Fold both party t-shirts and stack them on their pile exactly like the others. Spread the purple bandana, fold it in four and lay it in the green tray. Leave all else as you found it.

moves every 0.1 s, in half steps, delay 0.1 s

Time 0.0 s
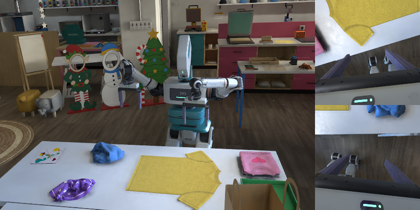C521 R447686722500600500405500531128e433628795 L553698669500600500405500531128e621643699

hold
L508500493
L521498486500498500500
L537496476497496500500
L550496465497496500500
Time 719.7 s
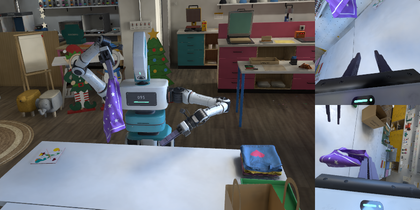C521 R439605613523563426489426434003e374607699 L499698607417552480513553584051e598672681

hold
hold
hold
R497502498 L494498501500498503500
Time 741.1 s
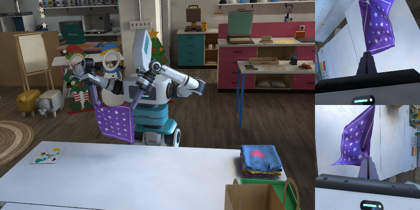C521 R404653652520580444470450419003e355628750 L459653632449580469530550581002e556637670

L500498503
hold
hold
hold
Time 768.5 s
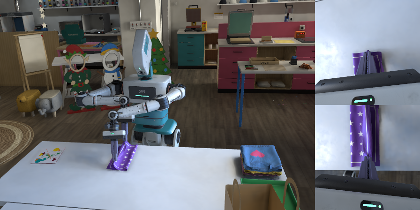C521 R436732684498595468405508529003e364668720 L429732622502589455401508511003e500660668

R472532503500508500500 L473534505494500501500e472518513
R476530504500508500500 L478530503496500502500e476514512
R483522502500506500500 L483522502e484514508
R489518501 L489516501499500502500e486510505
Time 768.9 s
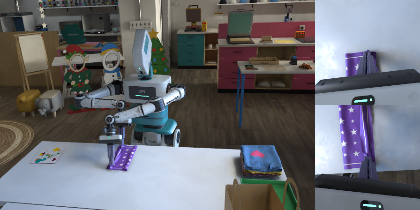C521 R430739685496595468407508535003e360672724 L423740623501588452401508511003e494664671

R494510501500502500500 L494508501
hold
hold
hold
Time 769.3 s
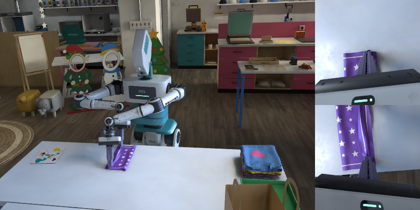C521 R429742685495595468407508537003e359673725 L421742624501587452401507511003e492665671

R503500500 L503500500
R506500499 L506500499
R511500499500498500500 L510500497501500498500
R514500498 L512500497
R515500497500498500500 L514500498
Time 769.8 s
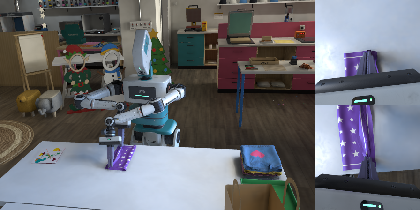C521 R430742685496595468407508536003e360673724 L422742624501588452401507511003e493665671

R517500498500496500500 L516500500
R517500498 L514500498
R514502498 L512500497501500498500
R511502499500498500500 L510500497
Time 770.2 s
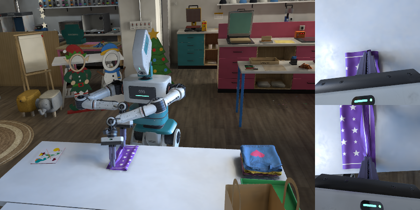C521 R433741684496595468406508534003e363673721 L425742623501588452401507511003e496665669

R508500499e505494494 L507500501
hold
hold
hold
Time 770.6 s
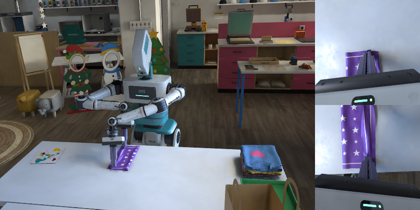C521 R435742684496595468406508533003e364673720 L427742623502588452401508511003e498664668

R503494500 L503494500502500501500
R506486499 L506486499
R508480499502498501500 L508478499502500501500
R512474497 L510474500503500500500
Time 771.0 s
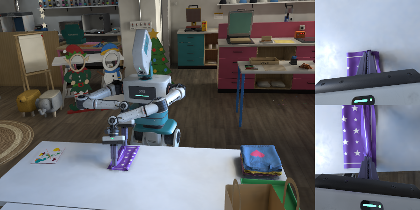C521 R436740684496595468406507533003e364672719 L428740623501588453401507511003e499663668

R518470496500498503500 L515470497504502501500
R524470496500496503500 L521470496504500501500
R528472497502494501500 L525472497506500499500
R531474496500494500500 L525474497506500499500
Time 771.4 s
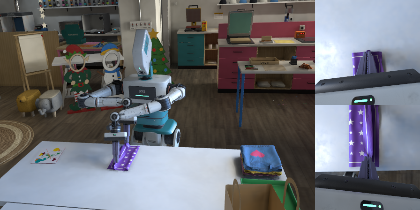C521 R441733683496595469405506530003e368669716 L432733622500590456401506512003e503660666

R532478495498494499500 L528478497506500499500e528478494
R535480494500494500500 L532482495504500498500
R536482496500492500500 L532482495506500499500
R538486494500492500500 L534486496507500498500
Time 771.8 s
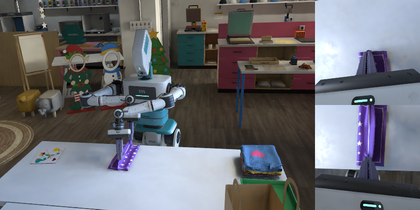C521 R448728682497595468403506526003e374666711 L438729621501591459401506513003e510656664

R535490494501492498500e528486487 L534490496507500498500
R532492495501492498500e523490487 L529492495506500499500
R525496497498494499500 L524494496
R517498498498496499500 L515498497503498500500
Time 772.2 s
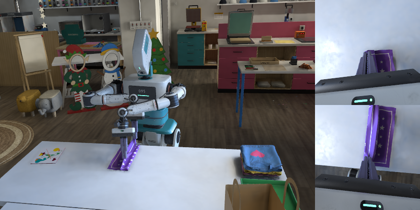C521 R455726681499595469402506520003e380664708 L445726620501593463401506513003e516654663

R508500499 L508500499
hold
hold
hold
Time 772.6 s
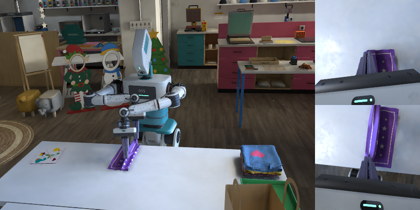C521 R457726681500595468402506519003e382664707 L447726620501593464401506512003e518654663

hold
hold
hold
hold
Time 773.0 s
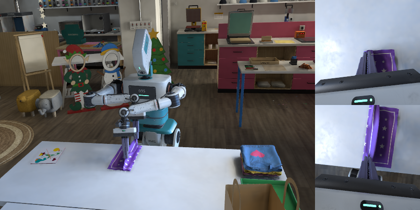C521 R457726681500595468402506519003e382664707 L447726620502593464401506512003e518654663

hold
R496502502 L494502501
R492506501500502500500 L489506501497502500500
R486510502500504500500 L485510503
R480514502502506501500 L482514504497500500500
R478518503500506500500 L478518503494500501500
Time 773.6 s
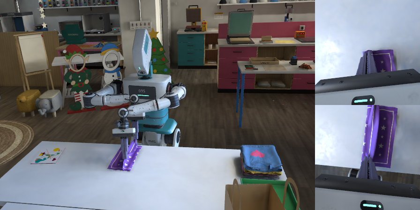C521 R455727681500595468402507520003e381665708 L445727620501593463401506513003e516655663

R478518503500506500500 L478520503494500501500
R476520504500506500500 L476522504
R476522504500506500500 L478522503497500500500
R478522503499506502500 L478522503494500501500
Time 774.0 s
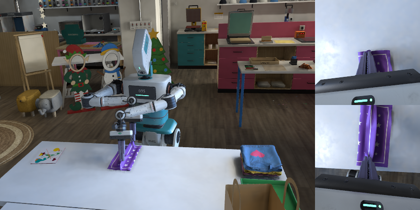C521 R450731682498595469403506525003e377667710 L440731621501592461401506513003e511657664

R480522502500506500500 L479524504
R480524502500506500500 L480524502497500500500
R479526504500506500500 L480524502497500500500
R483522502500506500500 L482522504497500500500
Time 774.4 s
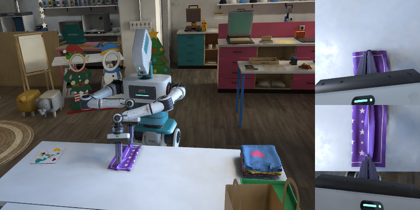C521 R445736683497595469405506529003e373670712 L435737622501591458401506512003e507661665

R485520503500506500500 L486520502
R489516501500504500500 L489516501499500502500
R492512501500504500500 L492512501
hold
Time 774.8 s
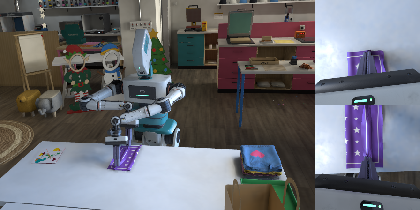C521 R442741683495595469406506533003e371673714 L432741622500590457401506512003e503664666

hold
L500500500
hold
R500500500500500500522 L500500500500500500521
hold
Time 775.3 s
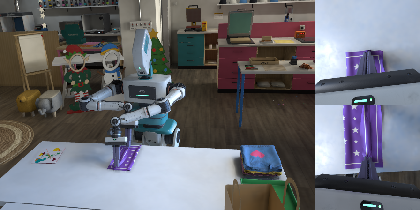C521 R442742683495595468406506534003e371673715 L431742622500590456401506512003e503664666

hold
hold
hold
hold
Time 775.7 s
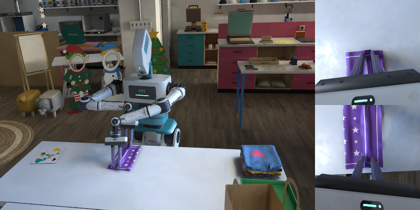C521 R442742683495595468406506534025e371673715 L431742622500590456401506512024e503664666

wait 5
R494502501500498500500 L494500501
R489502504 L489500501498500499500
R482500506500498500500e484488510 L482500504
R479500507500496500500e478492516 L479500504497500500500e477500507
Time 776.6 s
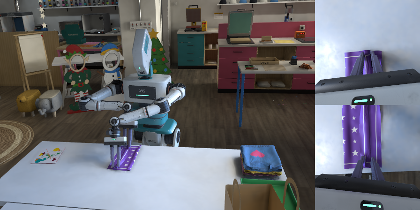C521 R440742684495595468406506533025e369673716 L429742623500590456401506512024e501664667

R475500506500496500500e477498520 L475500503e475498509
R473500509500496500500e474496523 L473498502497500500500
R471500508502494501500 L471502505
R471500508502494501500 L471500505497500500500
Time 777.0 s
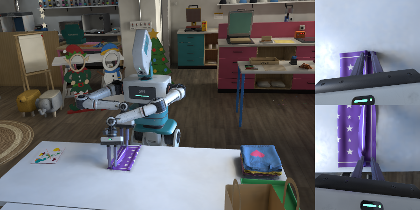C521 R434742686496595468405506530025e364672720 L424742624500589454401506512024e496665669

R469500507500496500500 L471500505
R469500507500496500500 L472500503497500500500
R471500505500494500500 L475500503496500502500
R472498503500492500503 L482498504496500502503
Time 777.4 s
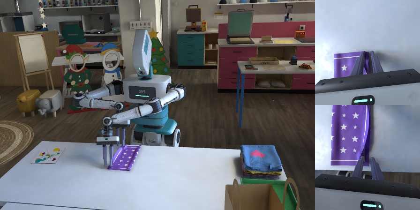C521 R428742687498595469404506526025e358671726 L417742625500588453401506512024e489667673

R479488501500490500500 L492488501
R484478500500490500500 L497478500500500500504
R490472500500494500500 L500472500
R493470499500494500500 L502472501
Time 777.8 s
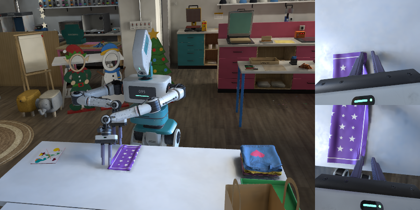C521 R423738687500595468402506519028e353669733 L415739625500588452401506511028e488666674

R496470499 L502470501
R498472499502496501500 L502470501
R498474499502496501500 L503474502500500500503e504478498
R498476499500496500503 L500476503
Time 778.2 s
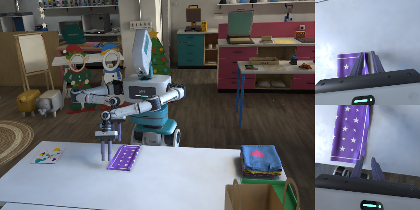C521 R423732687501595469401506515028e352666734 L416732625500588452401506512031e489663674

R498480499 L502482501
R498486499500498500500 L502488501
hold
R500498500 L500498500
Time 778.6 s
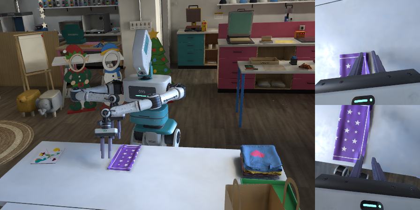C521 R422728687501595468401506513031e351663735 L416728626499588452401506512031e489659673

hold
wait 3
B501500505
B502500519
R501502498 B502500537
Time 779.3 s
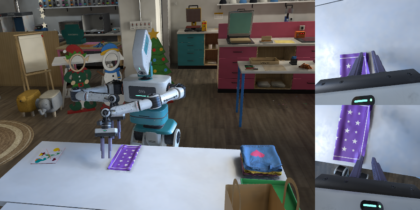C521 R423728687502595468401506513031e351663734 L417728625500588452401506511031e490659673

L504500498 B503500548
R503500500 B503500547
B502500536
B501500518
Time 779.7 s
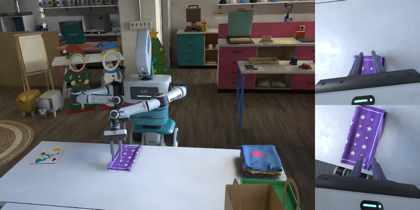C521 R434728679506595469400506500031e357663717 L436728617506588452400506498031e502659674

L496500502
R497500500
hold
hold
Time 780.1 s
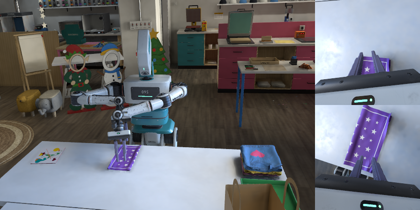C521 R436728677507595469400506497031e358663713 L440729616507588452400506495031e504659675

R500498497500496500500 L502498501500506500500
R497494495500492500500 L503498502503512500500
R496490489500490500500 L508496503504518501500
R494488485500486500503 L510494503504524501503
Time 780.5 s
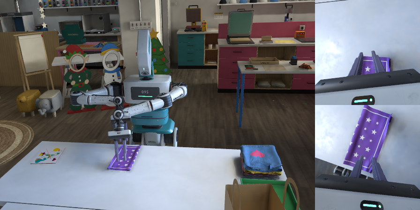C521 R436727677507595469400506494031e357663714 L440728616505588453400506500031e506659674

R492488481502482501500 L512494504506528499500
R492488478502480501500 L511496506506530499500
R492490478503480500500 L509496505507530501500
R492492478503480500500 L512496504507530501500
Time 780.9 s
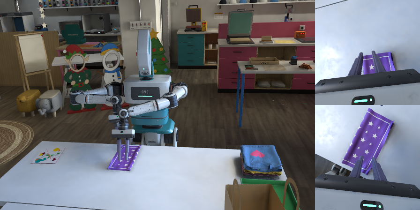C521 R434725673511595472402506481034e356662716 L443727617496590456402506520034e516658671

R491494475500480500500 L511498506506532499500
R491494473500482500503 L509500505507532498503
R491494473502482501500 L508500503508530499500e525500497
R491496473502480501500 L508500503507530501500e525500497
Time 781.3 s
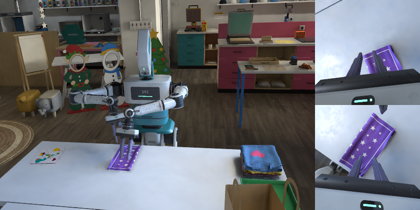C521 R432723667515596475406506467037e355663718 L445726618487592463410505544037e524658669

R492498471500480500500 L508498503506532499500e527506498
R491498470500480500500 L508500503506532499500e520506498
R491500470500480500500 L508500503507530501500
R491500470502480501504 L506500502507530501503
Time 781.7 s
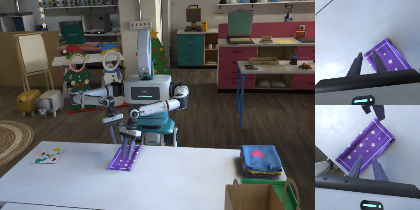C521 R430723661519596478412506453037e355663717 L447726619479593472423502564037e529659669

R492500468502480501500 L505500504506532499500
R492500468500480500500 L505502504506532499500
R490502467498476499500 L503502502504532501500
R490502464498472496500 L502502501502532501500
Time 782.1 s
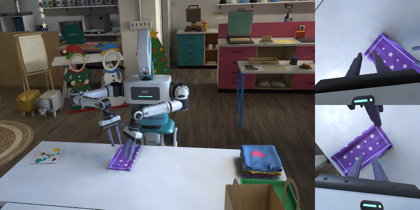C521 R428723654522596483421507440037e357664715 L448726620473595482441498581040e532661668

R492506461498470496500 L503504500500532503500
R494510459497470498500e514504483 L503508500500532503500
R495512458495468496500 L501508498500530503500
R493512457495468496500 L500510500500532503500
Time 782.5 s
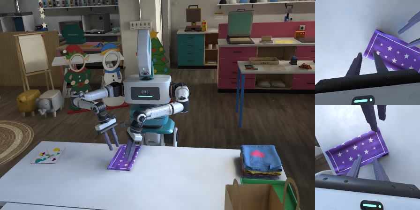C521 R426724646528595487436508423041e359666712 L448727620468594490463497593040e532664668

R495518455495468496500 L500512500500532503500
R496520454495468496500 L501512498500532503500
R497520452495470496500 L500514497500532503500
R495522451495470496500 L500516497500530503500
